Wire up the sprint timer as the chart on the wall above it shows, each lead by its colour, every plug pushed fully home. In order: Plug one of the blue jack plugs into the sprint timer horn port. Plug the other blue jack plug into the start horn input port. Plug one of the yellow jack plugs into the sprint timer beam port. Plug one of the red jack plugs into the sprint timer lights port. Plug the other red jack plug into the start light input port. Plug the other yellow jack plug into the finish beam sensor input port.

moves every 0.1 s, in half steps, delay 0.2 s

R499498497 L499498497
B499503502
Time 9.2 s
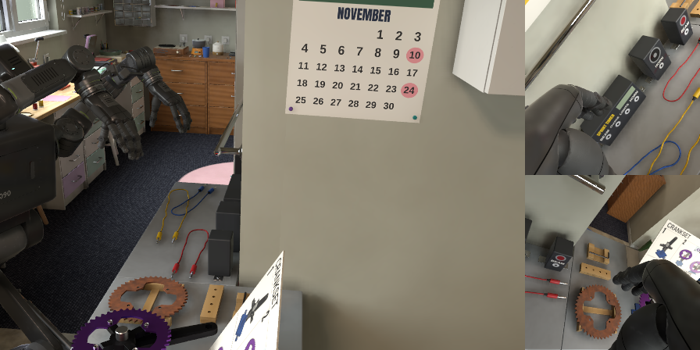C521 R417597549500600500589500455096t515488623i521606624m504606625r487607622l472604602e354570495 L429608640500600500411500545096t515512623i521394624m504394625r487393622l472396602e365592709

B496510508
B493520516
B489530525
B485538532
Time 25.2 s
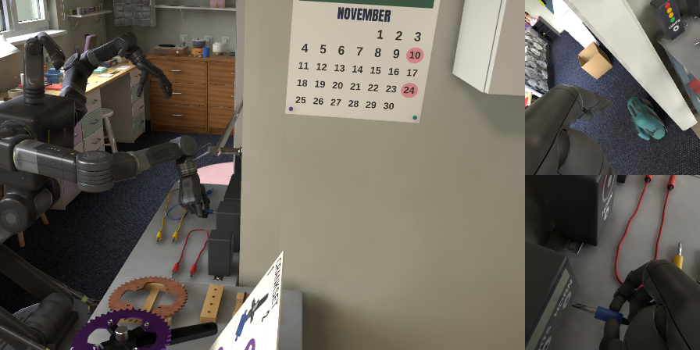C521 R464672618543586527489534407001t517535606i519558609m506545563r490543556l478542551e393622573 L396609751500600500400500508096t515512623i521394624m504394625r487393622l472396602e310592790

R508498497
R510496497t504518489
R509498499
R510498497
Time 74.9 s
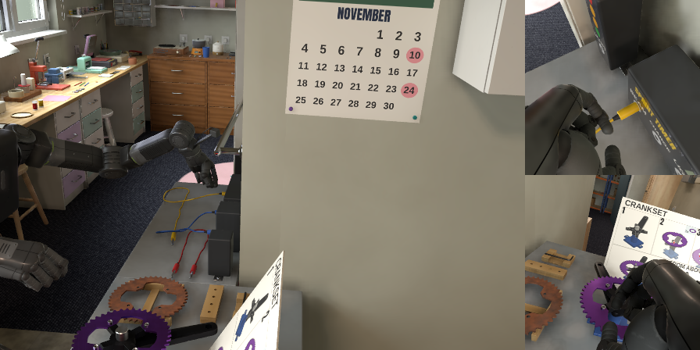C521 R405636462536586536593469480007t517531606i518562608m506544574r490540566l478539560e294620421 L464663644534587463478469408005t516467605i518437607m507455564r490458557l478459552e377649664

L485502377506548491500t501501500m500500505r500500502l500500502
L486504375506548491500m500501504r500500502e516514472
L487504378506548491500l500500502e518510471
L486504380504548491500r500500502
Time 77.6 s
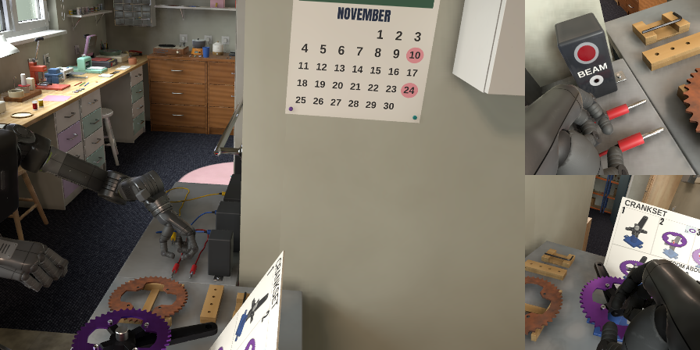C521 R405636462537586536593469480007t517531606i518562608m506544574r490540566l478539560e294620421 L450676551496591458400499508006t518469606i518437607m507457574r490459566l479461559e387661636

L499496502501502498500
hold
L499500502
L498500499
L499502497500498500500
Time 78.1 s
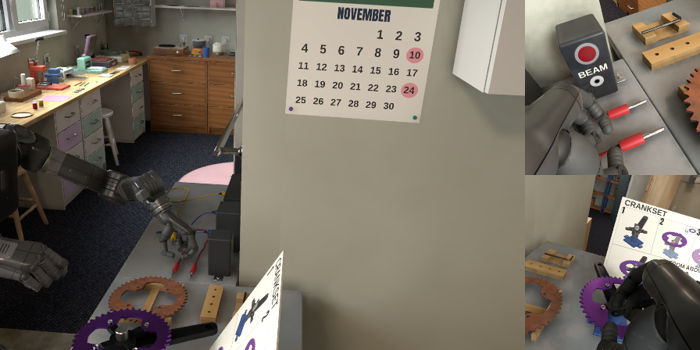C521 R405636462537586536593469480007t517531606i518562608m506544574r490540566l478539560e294620421 L450676551496591458400500509006t518469606i518437607m507457574r490459566l479461559e387661636

L498504495
L496504494498498499500
L497504492498498499500
L499504493
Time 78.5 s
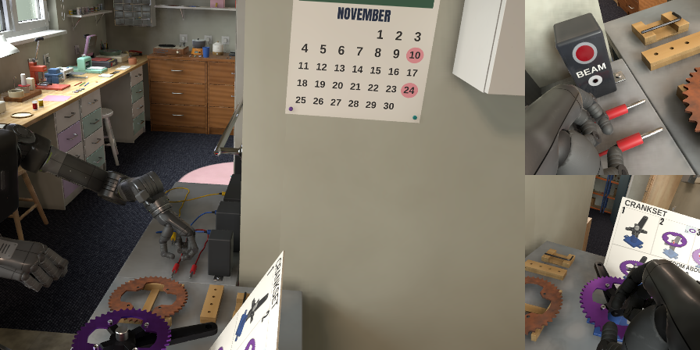C521 R405636462537586536593469480007t517531606i518562608m506544574r490540566l478539560e294620421 L450677550497591458400500508006t518469606i518437607m507457574r490459566l479461559e387661635

L498506495
L497508497
L499508497
L499508497
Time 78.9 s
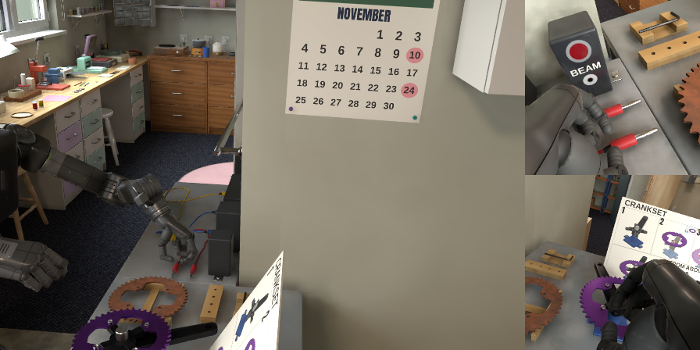C521 R405636462537586536593469480007t517531606i518562608m506544574r490540566l478539560e294620421 L450678549497591458400500507006t518469606i518437607m507457574r490459566l479461559e387662634

L499508497
L498510499
L498510499
L497508501
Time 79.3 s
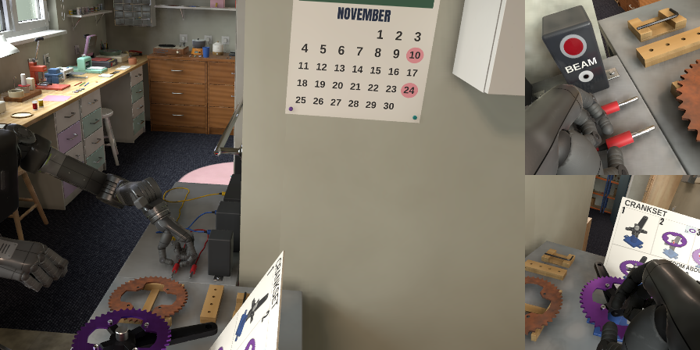C521 R405636462537586536593469480007t517531606i518562608m506544574r490540566l478539560e294620421 L450680548497591458400500507006t518469606i518437607m507457574r490459566l479461559e386663633

L499504502
L499502502
Lt500500501
hold
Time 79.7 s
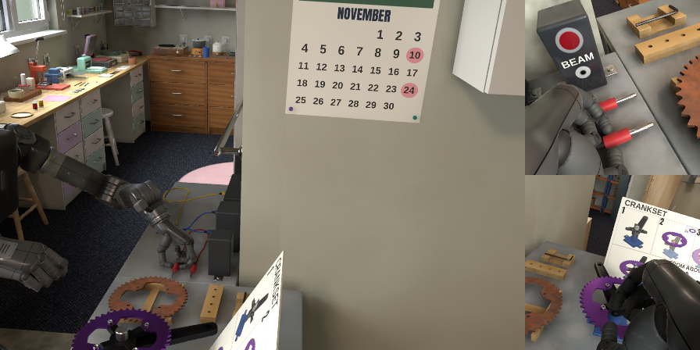C521 R405636462537586536593469480007t517531606i518562608m506544574r490540566l478539560e294620421 L450682547497591458400500507006t518469606i518438607m507457574r490459566l479461559e386664633

L499498502i500499501
hold
hold
Lt499501500
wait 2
Lt500496500i501505500
Li500505500
Lt500496500i500505500
Lt500500499i500502499
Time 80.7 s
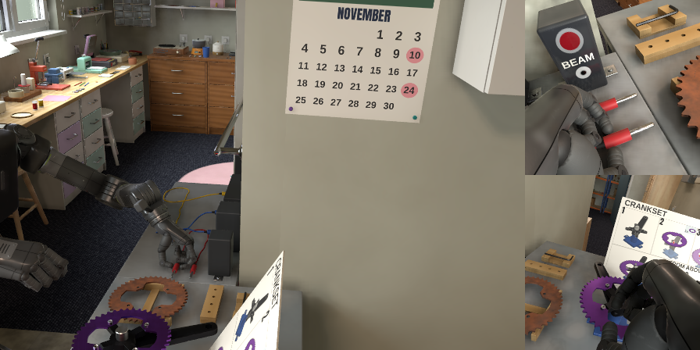C521 R405636462537586536593469480007t517531606i518562608m506544574r490540566l478539560e294620421 L450682547497591458400500507006t517469606i518438608m507457574r490459566l479461559e386664633

Lt501493496i502508495m500500498r500500498l500500498
Lt502487492i503514491m500500497r500500497
L499496502t502484491i503515490m500500497l501500497
L499488502t501490495i502510494m500500497r500500497
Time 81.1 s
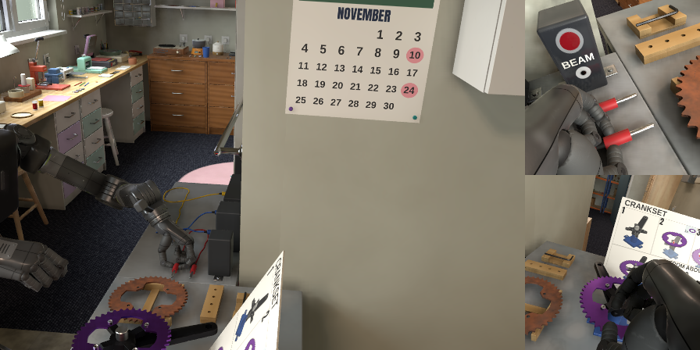C521 R405636462537586536593469480007t517531606i518562608m506544574r490540566l478539560e294620421 L450682547497591458400500507002t518466606i518441608m507457574r490459566l479461559e386664633

L500476506500496500500t500494497i500507497m500500497r500500497l501499498
L500458517499488502500m500500497l500500498
L500446537497478503500m500500497r500500497l500500498
L502440564495464507500t501493497m500500497l500500498
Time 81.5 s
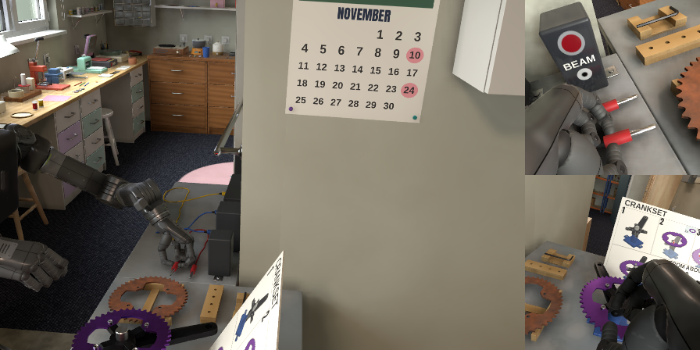C521 R405636462537586536593469480007t517531606i518562608m506544574r490540566l478539560e294620421 L450680548497591458400500506001t518465605i520442607m507457570r490459562l479460556e386663633

L502448590494452510500
L506462608493446512500t501491496i502509495m500500497r500499497l500499498
L506482619493444512500t501489495i502511494l500499498e482494549
L508492624493442512500t502488494i503513493m500499498e478496549
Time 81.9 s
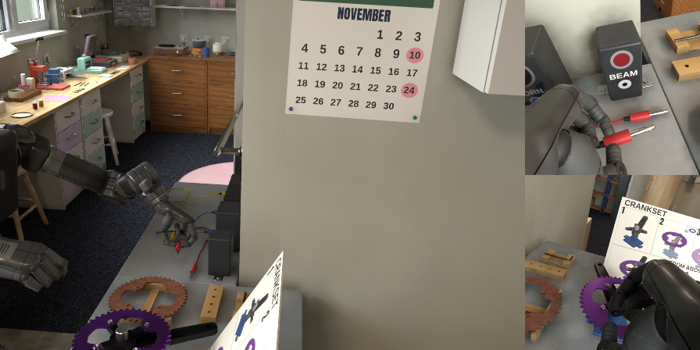C521 R405636462537586536593469480007t517531606i518562608m506544574r490540566l478539560e294620421 L451669559504589455401496483001t517465605i518442607m507457566r490460559l479460554e387661637

L506498628492440514500t502486493i503514492r500499499l500499499e476496548
L507498626492442514500t502484491i503515491m500499499
L505500625493442512500i503515490m500499499
L507500626493442512500i503515491r499499499
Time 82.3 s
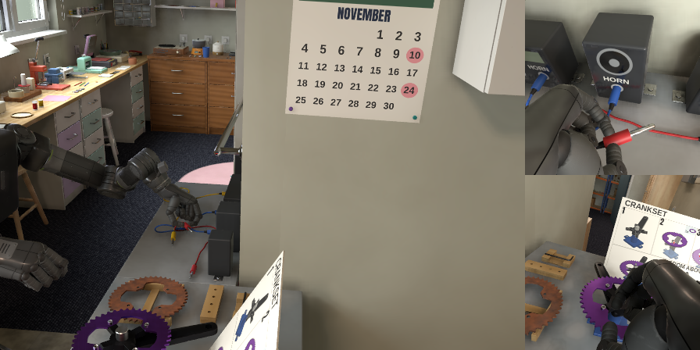C521 R405636462537586536593469480007t517531606i518562608m506544574r490540566l478539560e294620421 L453667586516587454419484443001t518465605i518443607m507456563r490458557l478459551e381660649

L508500624493442512500t502488494i502512493l500500499
L508500624493442512500e488488530
L510502614493442512500e493486523
L516508597493442512500t501491495i502509495r500499499
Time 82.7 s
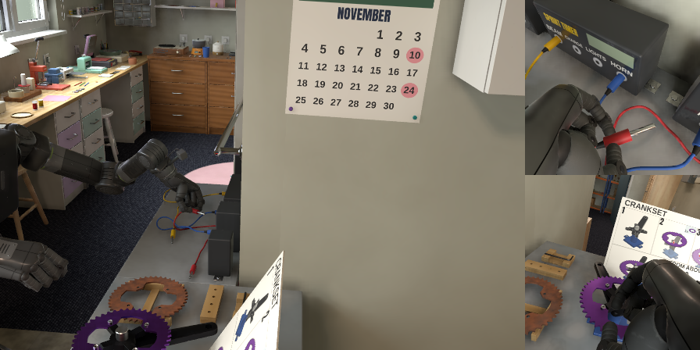C521 R405636462537586536593469480007t517531606i518562608m506544574r490540566l478539560e294620421 L454667607525587457445476420001t518465605i519443607m507455563r490457556l478458551e378660654

L524516568495448513500t501491496i502508496
L528526537495458511500t500492496i501507496
L527526513498472506500t500490495i501509495
L521520502499484502500t501493497i501507496
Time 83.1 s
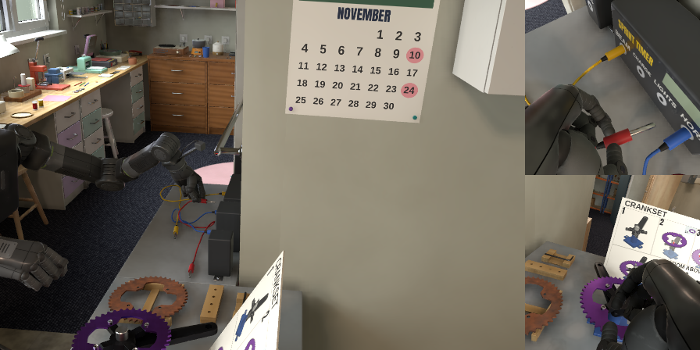C521 R405635462537586536593469480007t517531606i518562608m506544574r490540566l478539560e294620421 L458670628534587464486467407001t518465606i519443608m507455563r490457555l478458550e379657655

L513510501t501493497
hold
hold
hold
